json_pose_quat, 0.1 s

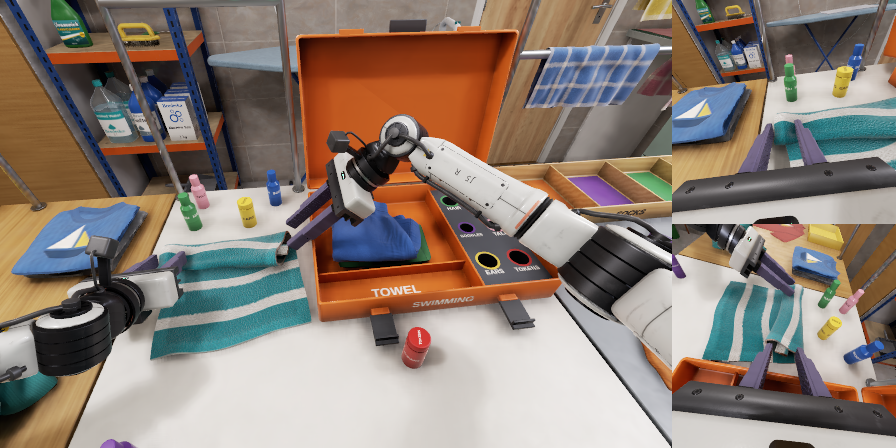R 579 33 868, 3 70 -71, 99 6 9, 43. L 566 278 825, 87 7 -49, 8 -100 1, 40. Base. Head -5 42. Camera 153 -8 1268, 74 -7 -67, -9 -100 0
{"right": {"position": [0.579, 0.033, 0.868], "rotation": [0.245, -0.623, -0.684, -0.289], "gripper": 0.043}, "left": {"position": [0.566, 0.278, 0.825], "rotation": [0.018, -0.863, -0.037, -0.503], "gripper": 0.040}, "base": [0.000, 0.000, 0.000], "head": [-0.088, 0.734]}

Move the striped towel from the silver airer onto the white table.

{"right": {"position": [0.579, 0.034, 0.862], "rotation": [0.261, -0.662, -0.645, -0.278]}, "left": {"position": [0.566, 0.279, 0.823], "rotation": [0.021, -0.865, -0.037, -0.500]}, "base": [0.000, 0.000, 0.001]}
